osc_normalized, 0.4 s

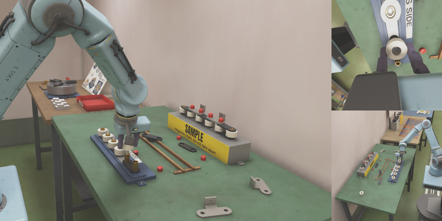R 471 11 87, 1 28 -96, 100 -3 0, 39. Base. Camera 133 -800 454, 50 82 -28, 86 -50 5

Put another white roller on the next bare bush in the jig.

[0.002, 0.003, -0.057, 0.000, 0.000, 0.000, 1.00, 0.000, 0.000, 0.000]
